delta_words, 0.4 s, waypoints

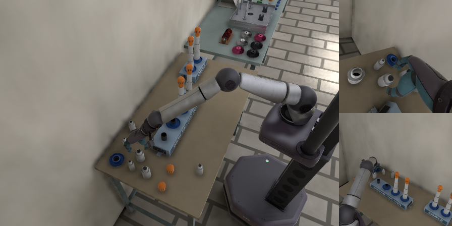R -220 1033 636, 0 100 -1, -100 0 -5, 64, tips 15 7 124, 24 86 126, 7 87 125, -10 40 66, -21 39 59. Base. Camera 1884, -4 77 64, 100 6 0

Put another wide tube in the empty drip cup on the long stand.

R down 10 tipaway 0 close 6t500505500i500496500m500495500r500500499l501499499
